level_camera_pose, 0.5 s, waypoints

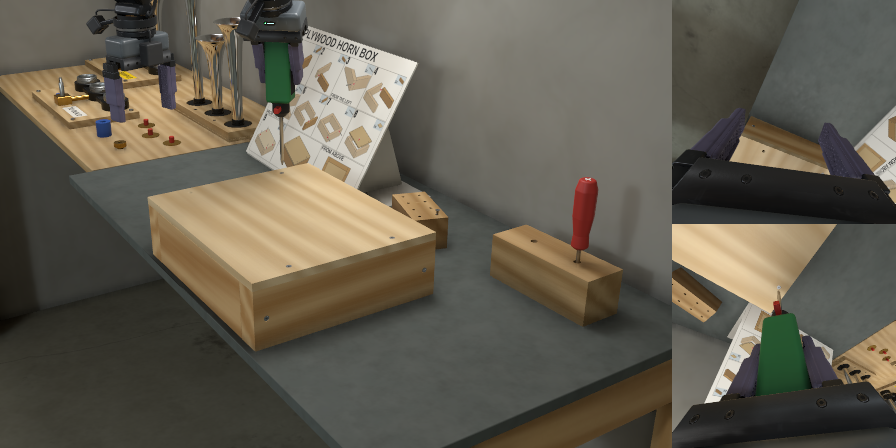R -91 340 1412, 7 94 33, -98 0 20, 46. L -325 399 1422, 0 100 0, 66 0 75, 94. Base. Camera 612, 0 40 92, 100 0 0
R477585603507594533402500520046 L419600605500600500566500575094 B500500500

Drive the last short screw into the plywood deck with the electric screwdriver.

R524584588504594533401500514036
